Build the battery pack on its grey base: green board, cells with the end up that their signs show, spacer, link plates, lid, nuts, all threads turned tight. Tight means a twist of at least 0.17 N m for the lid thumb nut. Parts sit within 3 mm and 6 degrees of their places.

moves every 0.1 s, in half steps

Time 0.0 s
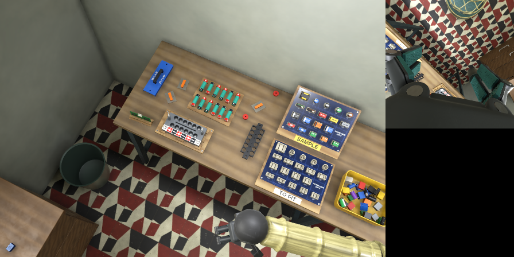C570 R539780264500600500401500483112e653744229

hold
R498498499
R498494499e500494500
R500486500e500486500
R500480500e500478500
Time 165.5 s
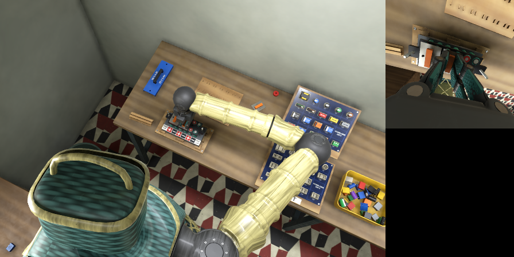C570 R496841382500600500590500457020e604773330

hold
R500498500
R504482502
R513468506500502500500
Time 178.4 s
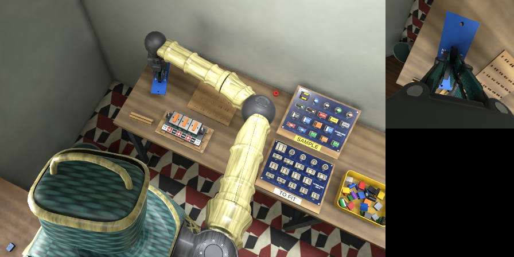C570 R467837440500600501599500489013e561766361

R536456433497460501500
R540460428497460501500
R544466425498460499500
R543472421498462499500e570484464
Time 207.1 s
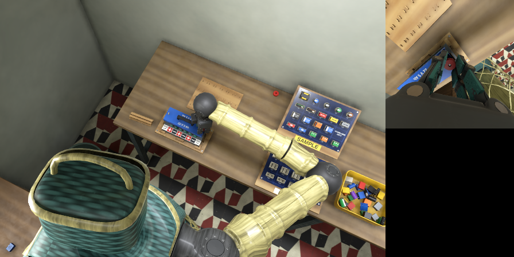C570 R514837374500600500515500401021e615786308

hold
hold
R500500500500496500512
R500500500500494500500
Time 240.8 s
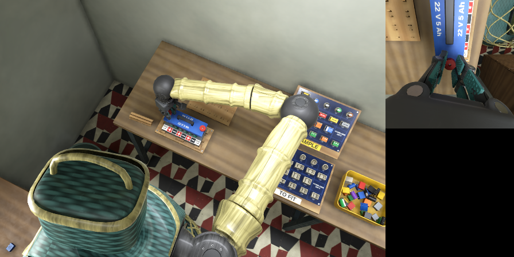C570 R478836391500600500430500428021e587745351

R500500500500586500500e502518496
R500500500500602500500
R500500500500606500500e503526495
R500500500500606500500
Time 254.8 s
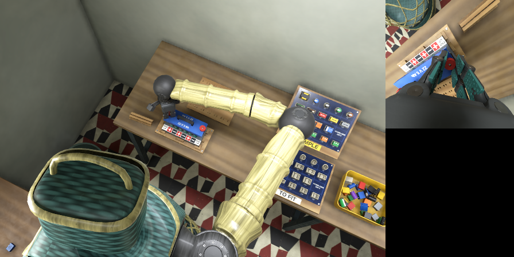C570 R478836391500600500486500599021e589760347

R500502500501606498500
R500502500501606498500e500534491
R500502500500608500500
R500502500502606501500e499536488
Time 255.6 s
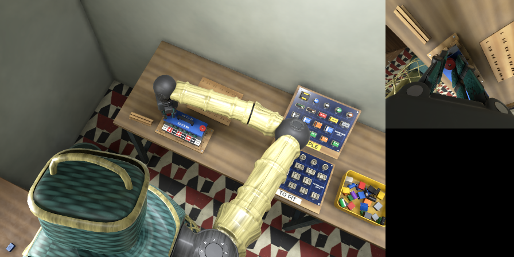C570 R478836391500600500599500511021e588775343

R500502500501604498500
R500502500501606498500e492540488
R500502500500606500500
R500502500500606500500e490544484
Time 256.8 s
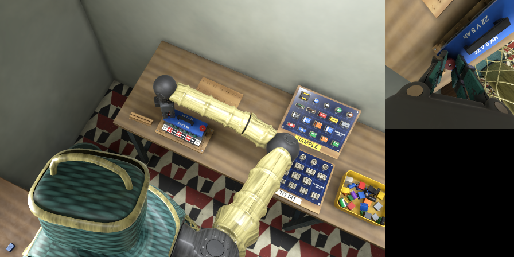C570 R478836391500600500512500401021e585792337

R500502500500482500500
R498500499500468500500
R498498499500436500500e507476510
R500498500500406500500
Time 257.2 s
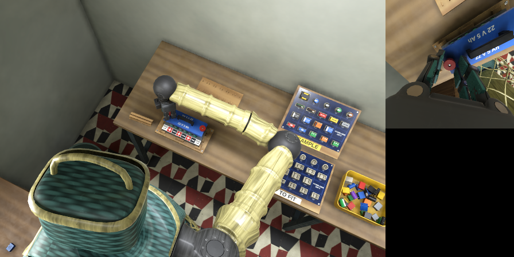C570 R478837391500600500531500405033e585789338

R500500500500394500500e510456516
R499498502500392500500
R498498499500392500500e508462512
R500498500500396500500
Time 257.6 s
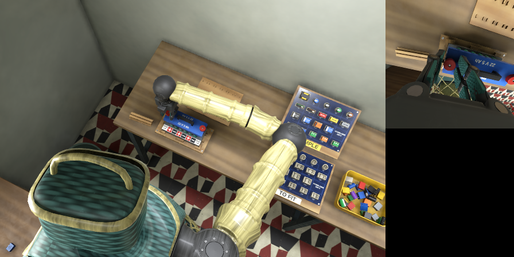C570 R478837391500600500589500454033e587780341

R500500500499396502500e506464511
R500500500499398502500
R498500499498398499500e504468511
R499498502500396500500
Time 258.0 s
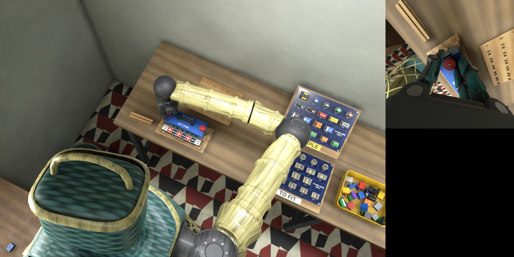C570 R478837391500600500592500539033e588772344

R500500500500396500500e502468510
R500498500500396500500
R501500498500398500500e500470509
R500498500500398500500
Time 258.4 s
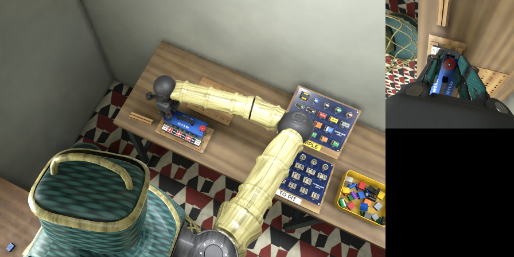C570 R478837391500600501539499592033e589764346

R498500499498396499500e498470510
R497498501498396499500
R500500500500396500500e499476506
R500498500500394500500
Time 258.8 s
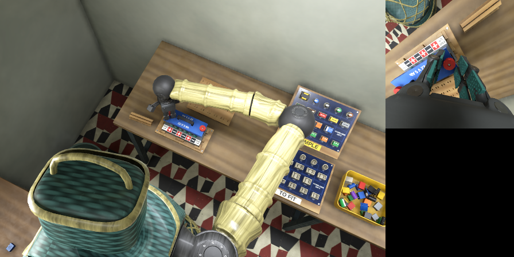C570 R477837392500600500472500596033e588758348

R501500498498396499500e499476506
R500498500500396500500
R500500500499398502500e497476505
R499498502498398499500e497480505
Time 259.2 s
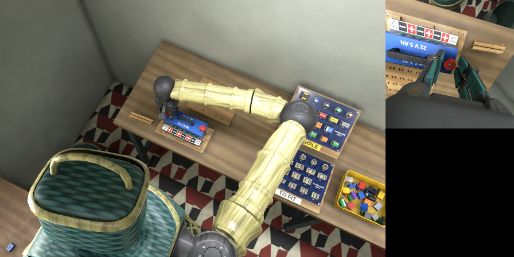C570 R478837391500600501413500548033e588752350

R500500500500396500500
R500500500500396500500
R500500500500404500500e495478506
R498498499500440500500
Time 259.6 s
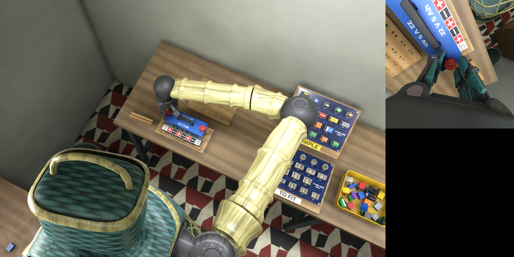C570 R478837391500600500406500466033e587747351

R498500499500478500500
hold
R500500500500500500467
hold
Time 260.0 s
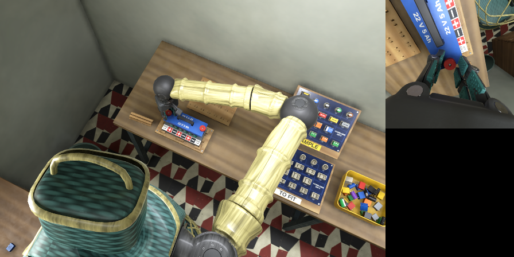C570 R478837391500600500410500457033e587746351

hold
hold
R500500500500508500500
R500500500500544500500
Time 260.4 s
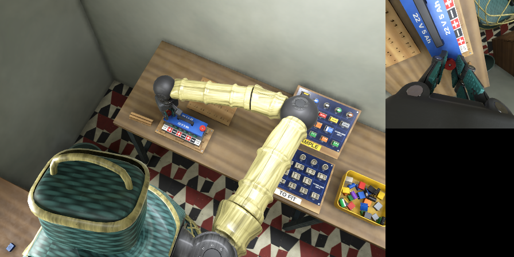C570 R478837391500600500409500459021e587747351

R500500500500582500500e502518496
R500500500500600500500e506530492
R500500500500604500500
R500500500500602500500e503522495
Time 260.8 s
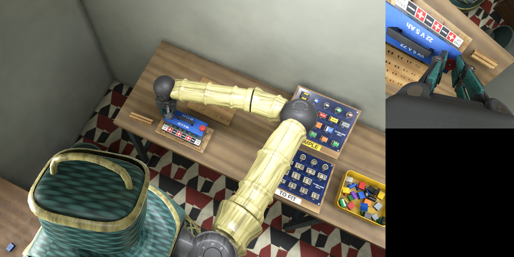C570 R478837391500600500401500516021e587751350

R500500500500604500500
R500500500500604500500e503528493
R500500500500604500500
R500500500500604500500e502530492
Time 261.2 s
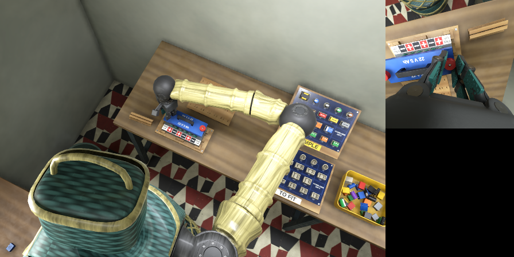C570 R478837391500600500448500586021e588756349

R500500500500604500500
R500500500500604500500e502532490
R500500500500604500500
R500500500500602500500e500532491
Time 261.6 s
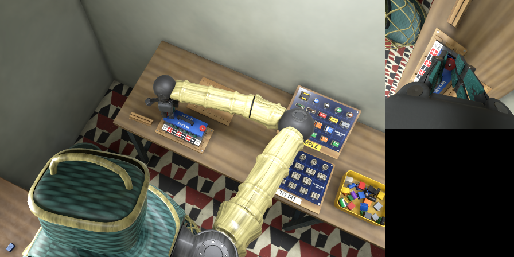C570 R478837391500600500524500597021e589763347

R500500500500602500500
R500500500500604500500e501534489
R500500500501604498500
R500498500501604498500e499536488
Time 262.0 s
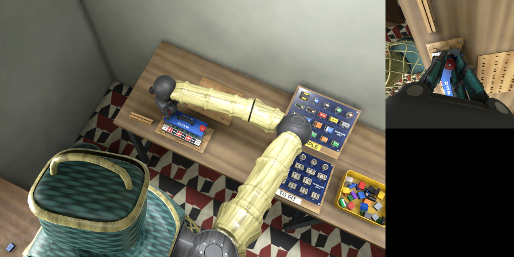C570 R478837391500600500585500553021e589770345

R500498500500604500500
R500500500502602501500e497536488
R500500500501604498500
R500498500501604498500e492540488
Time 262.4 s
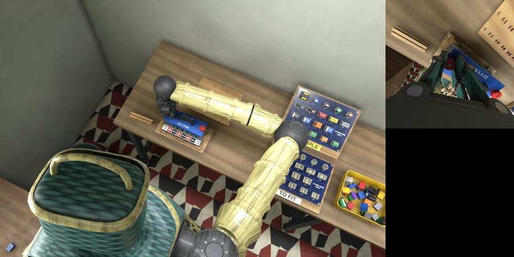C570 R478837391500600500598500479021e588777342

R500498500500604500500
R500500500502606501500e492542485
R500500500500606500500
R500500500501606498500e487544485
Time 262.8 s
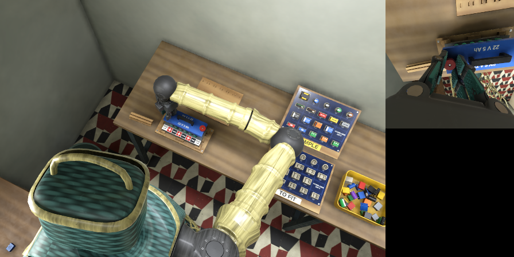C570 R478837391499600500556500417022e586786339

R500500500501598498500
R500500500500564500500
R500500500500526500500
hold
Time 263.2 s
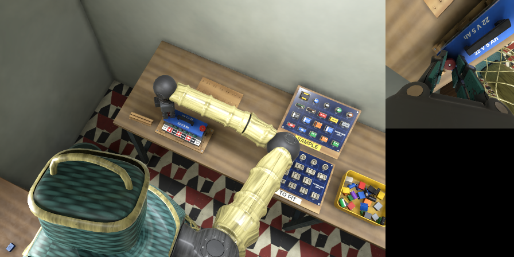C570 R478837391500600500513500401023e585792337

hold
hold
R500500500500512500500
R500500500500522500500
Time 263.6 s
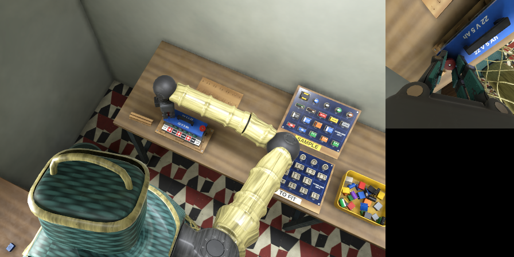C570 R478837391500600500511500401023e585792337

R500500500500516500500
hold
hold
R500500500500500500514
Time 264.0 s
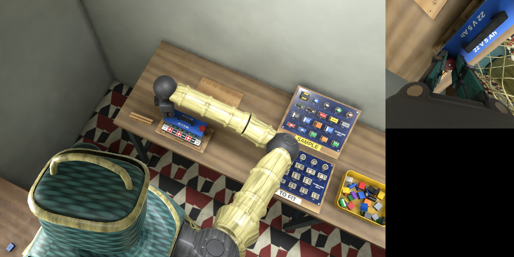C570 R478837391500600500502500400022e584793337

hold
hold
hold
R498496499
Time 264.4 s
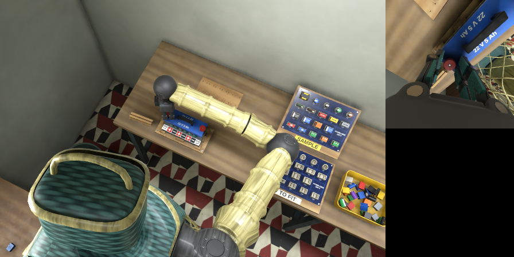C570 R478837391500600500502500400036e584793337

R498474499
R498448499e499482511
R498426495e500474515
R494412489500500500534e504450524
